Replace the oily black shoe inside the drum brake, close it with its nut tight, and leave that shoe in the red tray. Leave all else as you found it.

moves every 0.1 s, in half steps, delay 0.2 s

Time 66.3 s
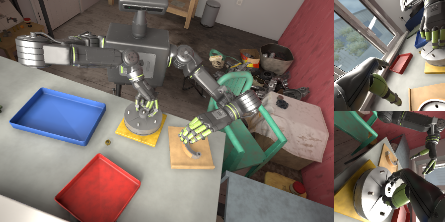C549 R502658386487590459595500470034t516522624i524571625m507571625r490540561l479540555e414600386 L548639347464588470583545533096t515512623i521394624m504394625r487393622l472396602e603662414

R499464503r500501497l500501498
R499464503
R499456503
R499452503r500501498l500501498
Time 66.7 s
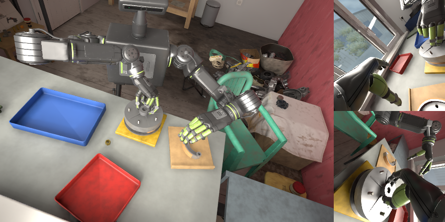C549 R502653386487590459595500470034t516522624i524571625m507571625r490541558l479540553e413598387 L548639347464588470583545533096t515512623i521394624m504394625r487393622l472396602e603662414

R499450503
R499454503
R499460503r499502499e496482514
R499472503e497486509
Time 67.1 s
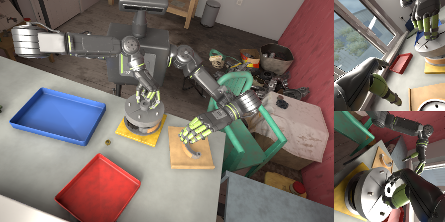C549 R502644386487590459595500470034t516522624i524571625m507571625r490542556l478541551e412595389 L548639347464588470583545533096t515512623i521394624m504394625r487393622l472396602e603662414

R499482503e497492505
Re501496502
hold
hold
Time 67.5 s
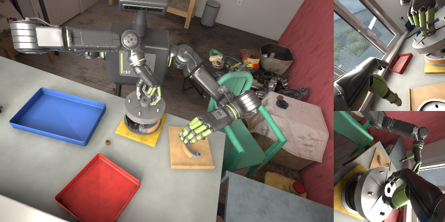C549 R502640386487590459595500470034t516522624i524571625m507571625r490543556l478541551e412592391 L548639347464588470583545533096t515512623i521394624m504394625r487393622l472396602e603661414

R487494498497506499500
R475494493498512501500
R456494487500522500500
R441494481500530500500
R431496476500534500500
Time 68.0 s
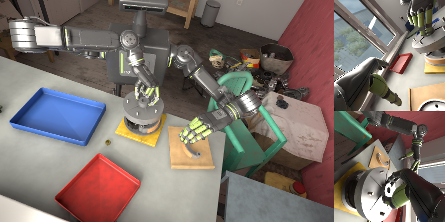C549 R500640385485590459594500466034t516522624i524571625m507571625r490543556l478541551e410592392 L548639347464588470583545533096t515512623i521394624m504394625r487393622l472396602e603662414

R427496475500536500500
R424498472500538500500
R419500471501538502500e455502525
R412506468499538503500e447510525
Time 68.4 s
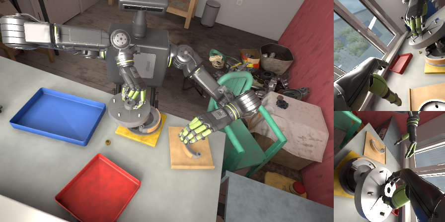C549 R486640380476590464583500444034t516522624i524571625m507571625r490543556l478541551e401592396 L548639347464588470583545533096t515512623i521394624m504394625r487393622l472396602e603662414

R407510465498538501500e443520525
R404514462500538500500e443528525
R401514460501536502500e443530527
R399514461501536502500e447532530
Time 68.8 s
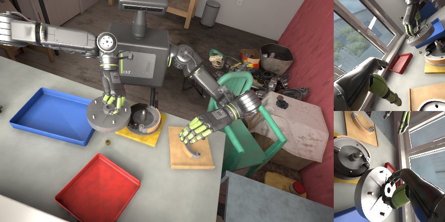C549 R467642373467590472564500423034t516522624i524571625m507571625r490543556l478541551e390595401 L548639347464588470583545533096t515512623i521394624m504394625r487393622l472396602e603662414

R402512462499536503500e453528530
R406512463498536501500e458532526
R416510466498532501500e466528524
R435508475501524502500e476518518
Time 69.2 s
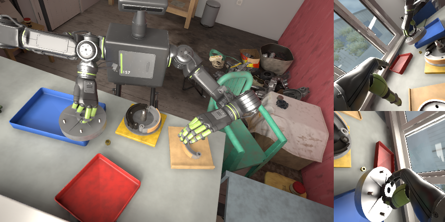C549 R445647364460590483541500409034t516522624i524571625m507571625r490543556l478541551e378603407 L548639347464588470583545533096t515512623i521394624m504394625r487393622l472396602e603662414

R457502484499516503500t500527492m499485495
R481496493498508501500
R496494499
R503494501
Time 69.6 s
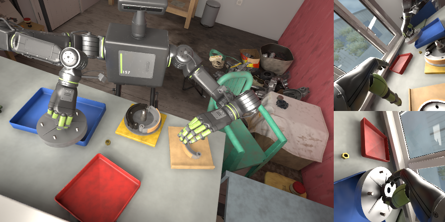C549 R430650359457590490523500403034t516522624i524571625m507571625r490543556l478541551e372608411 L548639347464588470583545533096t515512623i521394624m504394625r487393622l472396602e603662414

hold
hold
hold
R503492503
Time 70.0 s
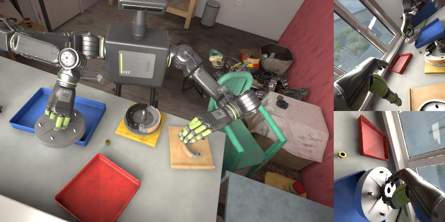C549 R430650358458590490522500402034t516522624i524571625m506571625r490543556l478541551e372608412 L548639347464588470583545533096t515512623i521394624m504394625r487393622l472396602e603662414

hold
hold
hold
hold
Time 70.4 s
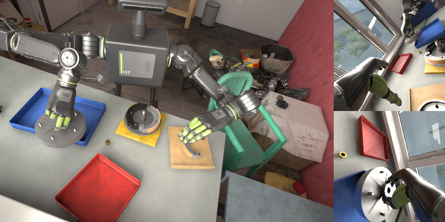C549 R430650358457590490522500403034t516522624i524571625m506571625r490543556l478541551e372608412 L548639347464588470583545533096t515512623i521394624m504394625r487393622l472396602e603662414

Li501500500r500508501l500501501
Li502500500m501500500r500538496l502520507
Li502500500m502500500r502563471l505552498
Lr502554450l507563471
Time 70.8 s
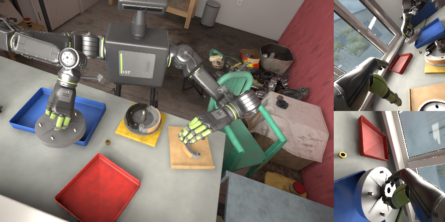C549 R430649358457590490522500403034t516522624i524571625m506571625r490543556l478541551e372608412 L548639347464588470583545533096t515512623i521394624m504394625r487395622l472396602e603662414

Lr502527451l505542452
Lr501505473l502513461
Ll500500482
Lr501500498
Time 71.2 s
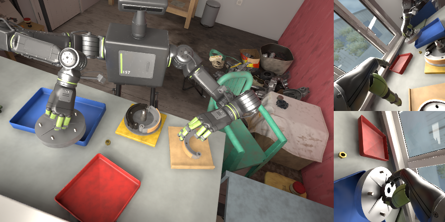C549 R430649358457590490522500403034t516522624i524571625m506571625r490543556l478541551e372608412 L548639347464588470583545533096t515512623i523394624m506394625r489460576l479462578e603662414

L494496508504498499500t500489501i501515501m500512500r500500498l501500498
L483494520508494498500t500488501
L464490539511490494500t500487501i500513500m500512500
L444486556515484493500t500488500i500511500m500512500
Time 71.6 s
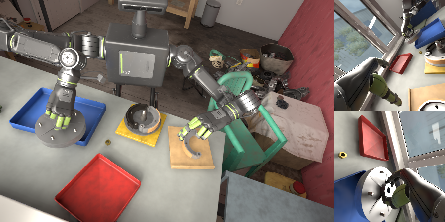C549 R430650358457590490522500403034t516522624i524571625m506571625r490543556l478541551e372608412 L547639347464589471583545534096t515510624i523398625m506396625r490460567l479462560e603661414

L428482563517478494500t500487500i500512500m500512500
L418478564513472496500t500488500i500512500m500512500
L414476553503470497500t500489500i500505500m500511500
L414474540493468498500t500497500i500504500m500505500
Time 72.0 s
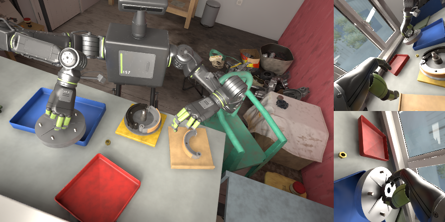C549 R430649358457590490522500403034t516522624i524571625m506571625r490543556l478541551e372608412 L537637358471593476580537547062t515493624i524417626m506414625r490460566l479461560e604658414

L418476526485468499500t500498500m500504500
L425478514478472497500t500501500i500501500m500501500
L430480506473478494500t500490499i499505499m500506499r500499499l500500499
L434484503470482493500t500497500i500501500m501501500r500499500l500499500
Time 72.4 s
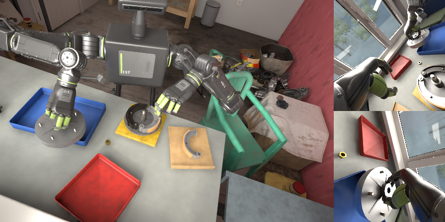C549 R430649358457590490522500403034t516522624i524571625m506571625r490543556l478541551e372608411 L519632366480592467568537564046t515485624i524424625m506423625r490460566l479461560e599649405

R503494503 L438490503468488491500t501489498i500506499m500505498r500500499l500500499
L441498506469496487500t500503500i500498500m500498500r500500501l500500501
L447508511473506481500i500498500
L455514517479516480500
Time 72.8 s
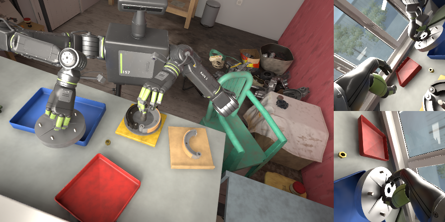C549 R430650358457590490522500402034t516522624i524571625m506571625r490543556l478541551e372608411 L505629365491584446561548563037t515479624i524427625m506427625r490460566l479461559e586642393

L465520522485524480500
L474524525489528480500
L481526527496532480500
L488528529500534481500
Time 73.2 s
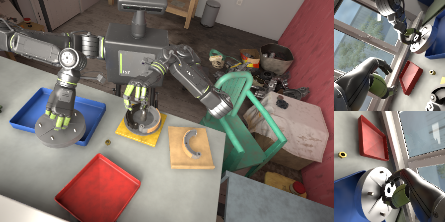C549 R430650358458590490522500403034t516522624i524571625m506571625r490543556l478541551e372608411 L494632368496575434574547549042t515482624i524425625m506425625r490460567l479461560e579640389

Rt499528492i499486497 L491526530503532482500
L493524530503532482500
L495526531505534484500
L495526531505534484500
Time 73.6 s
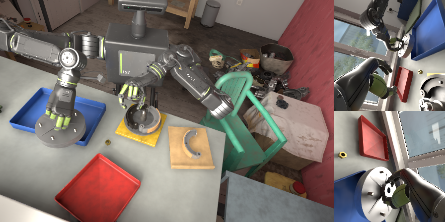C549 R430650358458590490522500403034t515522624i524571625m506571625r490543556l478541551e372608411 L491638373491575434589536529042t515482624i524425625m506425625r490460567l479461560e581643390

Rt502528491 L497526530505534484500
L497526530507534483500
L498526532508534485500
L497524530508534485500
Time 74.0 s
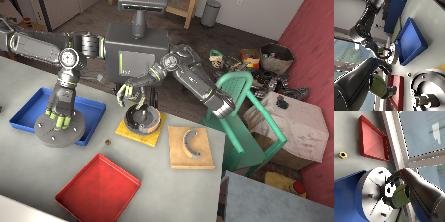C549 R430650358458590490522500403033t513522624i525570625m506571625r490543556l478541551e372608411 L489644380485578439597523506042t515482624i524425625m506425625r490460567l479461560e585644392

L499524530508534485500
Rt503528491 L499524530506532486500
L499520523505526490500
L498512520506520492500
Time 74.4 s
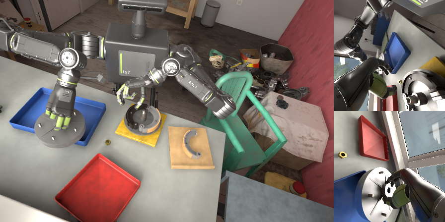C549 R430650358458590490522500403033t513522624i525570625m506571625r490543556l478541551e372608411 L488650386481583448598512482042t515482624i524425625m506425625r490460567l479461560e586646393

L500506513503512495500
hold
hold
hold
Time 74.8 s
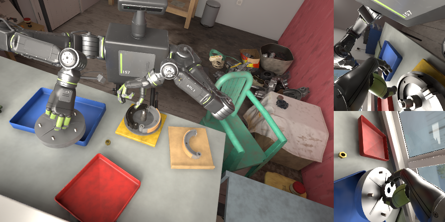C549 R430650358458590490522500403033t514522624i525570626m506571625r490543556l478541551e372608411 L487654390479586454594506468042t515482624i524425625m506425625r490460567l479461560e585647393

Rt503528491m499485494
hold
L505500503
hold
hold
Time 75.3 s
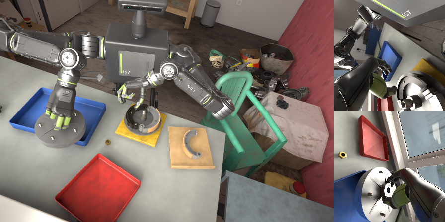C549 R430650358458590490522500403033t515522624i525570626m506571625r490543556l478541551e372608411 L488654390479586454594506468042t515482624i524425625m506425625r490460567l479461560e585647393

hold
L503504501
L504514501
L506528500502498499500
L508536499
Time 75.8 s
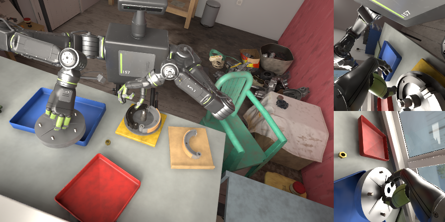C549 R430650358458590490522500403033t516522624i525570626m506571625r490543556l478541551e372608411 L488655390479586454594506468042t515482624i524425625m506425625r490460567l479461560e585648393

L506536500
L504530501
L503524501
L503520501
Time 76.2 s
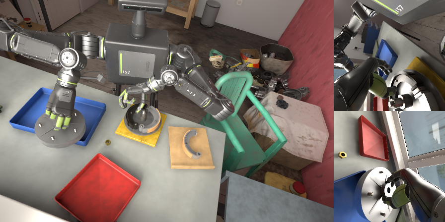C549 R430650358458590490522500403033t516522624i525570626m506571625r490543556l478541551e372608411 L489662390480587455595506469042t515482624i524425625m506425625r490460567l479461560e588652396

L503512501
L501506502
hold
hold
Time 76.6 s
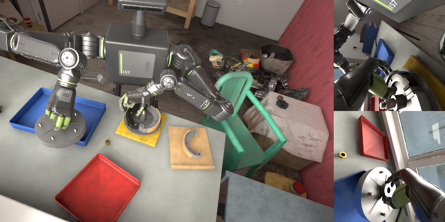C549 R430650358458590490522500403033t516522624i525570626m506571625r490543556l478541551e372608411 L489666389480587455595506469042t515482624i524425625m506425625r490460567l479461560e589656398

hold
Lt500495500i500504500m500504500
Ri497486496
Li500504500m500504500
Lt500496500i500504500m500504500
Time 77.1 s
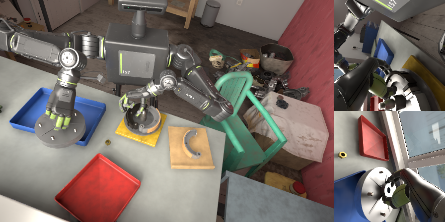C549 R430650358458590490522500403033t516522624i525570626m506571625r490543556l478541551e372608411 L489667389480587455595506469040t515481624i524426625m506425625r490460567l479461560e589656398

Li500504500m500504500
Lt500497500i500504500m500504500
Lt500497500i500504500m500504500
Lt500496500i500504500m500504500
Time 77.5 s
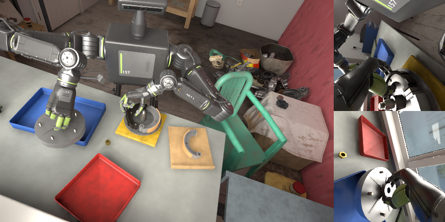C549 R430650358458590490522500403033t516522624i524571626m505570625r490543556l478541551e372608411 L489667389480587455595506469029t515476624i524431625m506431625r490460567l479461560e589656398

Lt500496499i500501499m500501499r500500499l500500499
Lt501484496i499506498m500506497r500500497l500500498
Lt502474491i498512496m500511495l501500497
Lt503471489i498514496m500514495r500500497
Li498515495m499515494r500500497l501499497
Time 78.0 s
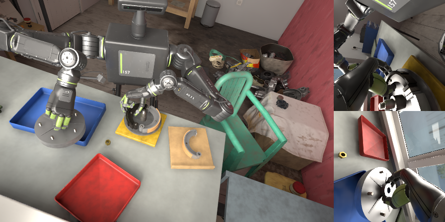C549 R430650358458590490522500403033t516522624i524571626m505570625r490543556l478541551e372608411 L489667389480587455595506469025t515473624i524434625m506433625r490460566l478461559e588656398

L501494504r500500497
L501486504r500500497l501500498
L501480502r500500497l500500498
L501476502
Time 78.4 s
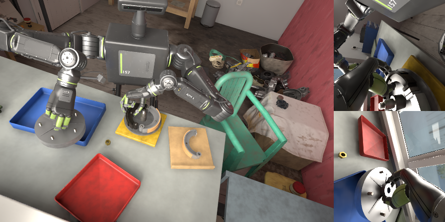C549 R430650358458590490522500403033t516522624i524571626m505570625r490543556l478541551e372608411 L489667389480587455595506469022t516472624i523434625m506434625r490460562l479460556e589656398

L503472503t502472489m500513495r500499497l500500498
L503468503
L503462501t501472489l500499498
L501454502
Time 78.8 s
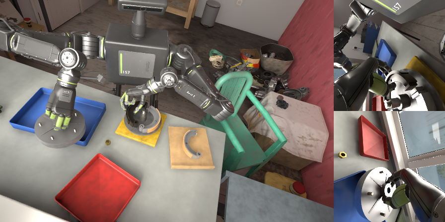C549 R430650358458590490522500403033t516522624i524571626m505570625r490543556l478541551e372608411 L489662389479587455595506468022t516472624i523434625m506435625r490460559l479460553e588653396

Rt501528492i498485496 L501448504r499499499
L501450502
L503462501
L503478501m500514494r500499499l500499499
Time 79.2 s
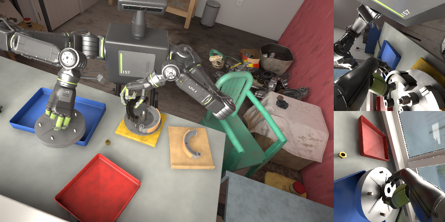C549 R430650358458590490522500403033t516522624i523571626m505570625r490543556l478541551e372608411 L489653390479587455595506468022t516472624i523434625m506434625r490459557l478459552e586647394

hold
L501496502
hold
hold
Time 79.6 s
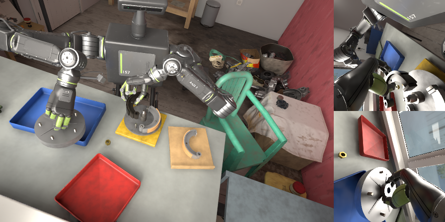C549 R430650358458590490522500403034t516522625i523570626m505570625r490543556l478541551e372608411 L489648389479587455595506469022t516472624i523434625m507434625r490458556l478458551e585643393

L498498488500498500500
Rt500528491m501486495 L494498468
L485498442500496500500
L480496418497494499500
L476496405497494499500
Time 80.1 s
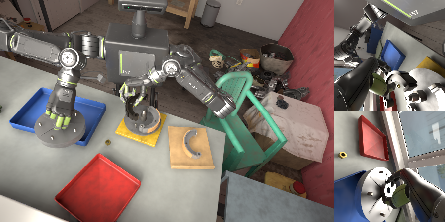C549 R430650358458590490522500403034t516522625i523570626m506570625r490543556l478541551e372608411 L488648386480587455595506469022t516472624i523434625m507434625r490458556l478458551e584644392

L474496401497494499500
L474498401500494500500
L476498399498494501500
L476496399497492499500
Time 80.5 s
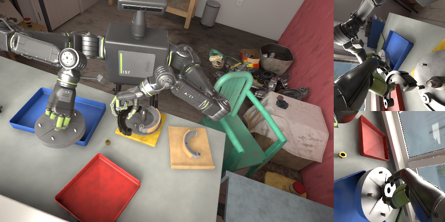C549 R430650358458590490522500403034t515522625i524570626m507571625r490543556l478541551e372608411 L483648366483587454596505473022t516472624i523434625m507434625r490458556l478458551e577644388

L476496399497492499500
L474498399497494499500
L474506401497494499500
L476518407498494501500
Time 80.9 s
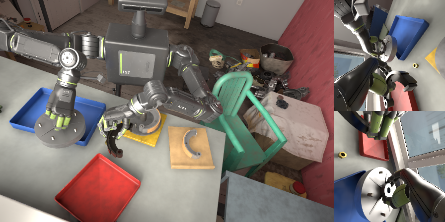C549 R430650358457590490522500403034t515522625i524570626m507571625r490543556l478541551e372608411 L478648344486587453598504478022t516472624i523434625m507434625r490458556l478458551e567642384

L477530411498494501500
L479542416497494499500
L482544426497494499500
L489536445
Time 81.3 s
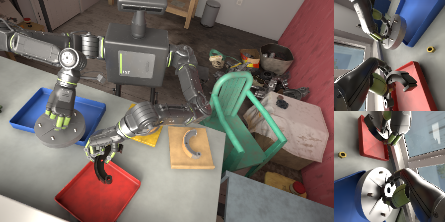C549 R430650358458590490522500403034t515522625i524570626m507571625r490543556l478541551e372608411 L472653323488587453598504482022t516472624i523434625m507434625r490458556l478458551e553641381

L493522465496498501500
Rt502528492 L497508484
hold
hold
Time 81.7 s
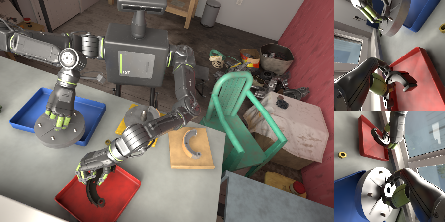C549 R430650358458590490522500403034t515522625i524570626m507571625r490543556l478541551e372608411 L469662310490587452599503485022t516472624i523434625m507434625r490458556l478458551e543641380

hold
hold
hold
L503504503
L503514503t501472489i499514496r500499500
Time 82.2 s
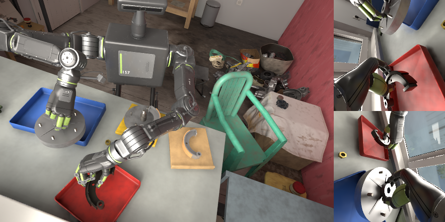C549 R430650358458590490522500403034t515522625i524570626m507571625r490543556l478541551e372608411 L469662309490587451599503485022t516472624i523434625m507434625r490458556l478458551e543642380

L504528501e504510501
L504538501
L504542501
L503540503
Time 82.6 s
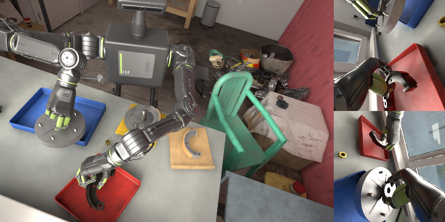C549 R430650358458590490522500403034t515522625i524570626m507571625r490543556l478541551e372608411 L469667309490587451599503485022t515472624i524435625m507434625r490457556l478458551e544643380

L503528503
L503520503
L503512503
Rt503528491m499486495 L503504501
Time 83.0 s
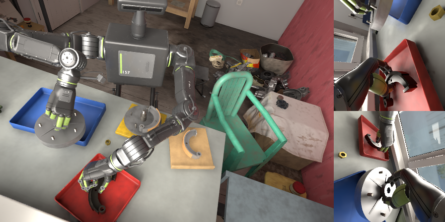C549 R430650358458590490522500403034t515522625i524570626m507571625r490543556l478541551e372608411 L470675309490587451599503485022t515472624i525435625m507434625r490457556l478458551e545648381

L503500501
hold
hold
L501498504t501485496i499507499m499507498
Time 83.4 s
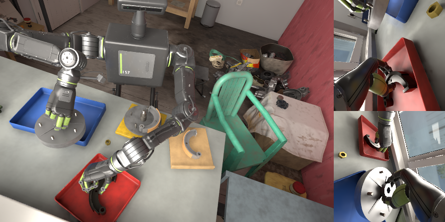C549 R430650358458590490522500403034t516522625i524570626m507570625r490543556l478541551e372608411 L470677308490587451599503485022t515472624i525435625m507434625r490457556l478458551e545649381

Lt501500500i500501500m500501500
Lt500502500i500498500m500498500
Lt500503500i500496500m500496500
Lt500508500i500490500m500490500r500501502l500501501
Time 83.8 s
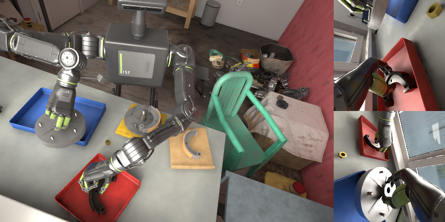C549 R430650358458590490522500403033t517522625i524570626m507570625r490543556l478541551e372608411 L470677309490587451599503485025t516474624i525435625m507434625r490457556l478458551e545650381

Lt500509500i499488500m500492500r500500504l501503503
Rt500528492 Lt500506500i499489500r500501505l500501504
Lt500501500i499495500r500503505l501501503
L501492502i500502500r500503504l501500506
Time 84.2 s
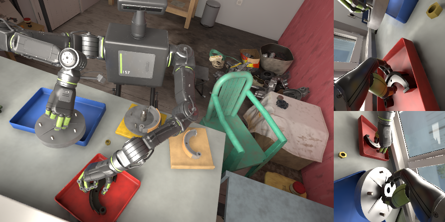C549 R430650358458590490522500403033t517522625i524570626m507570625r490543556l478541551e372608411 L470677309490587451599503485043t515482624i524424625m507425625r490457559l478460553e545650381

L501484502r500502503
L506472504i500503500r500500502
L511458509r500500502
L524448517501498502500
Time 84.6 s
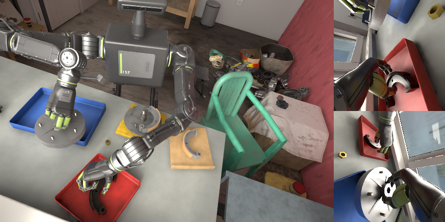C549 R430650358458590490522500403034t516522625i524570626m507570625r490543556l478541551e372608411 L470675309490587451599503485043t515482624i524424625m507424625r490460564l479461559e545649381

L543444528r500500501
L563448540500496500500
L577458551500494500500
L585476555501494502500e594508524
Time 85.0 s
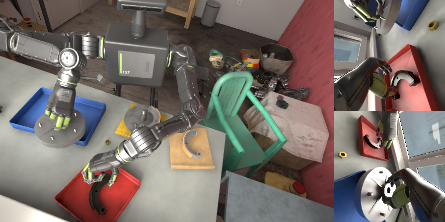C549 R430650358458590490522500403034t516522625i524570626m507570625r490543556l478541551e372608411 L476665313490587451599504486042t515482624i524424625m507424625r490460565l479460559e551646381

L588488558501494502500e599508533
L591496561e593514539
L591498561503496501500e589518547
L591500561503494501500
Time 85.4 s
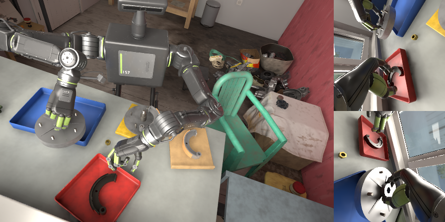C549 R430650358458590490522500403034t516522625i524570626m507570625r490543556l478541551e372608411 L494660324492586450599504491042t515482624i524424625m507424625r490460565l479460559e571647386

L591500561503494501500
L593500560500494500500
L592500558500494500500
L590500559503494501500
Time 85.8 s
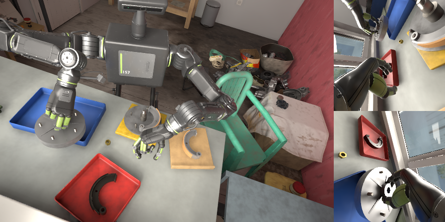C549 R430650358458590490522500403034t516522625i524570626m507570625r490543556l478541551e372608412 L513660337493586450600505495042t515482624i524424625m507424625r490460565l479460559e590651397

L591500561503494501500
L588502558501494502500
L585508555e558486595
L575514549502496499500e548480590
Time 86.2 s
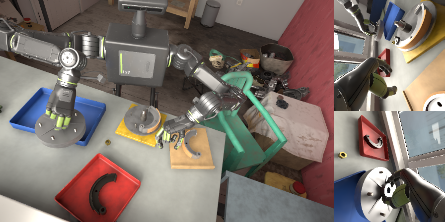C549 R430650358458590490522500403034t516522625i524570626m507570625r490543556l478541551e372608411 L533660350495586450600506499042t515482624i524424625m507424625r490460565l479460559e606651414

L567520544502496499500e541478590
L552522536
L535518524
L519508515
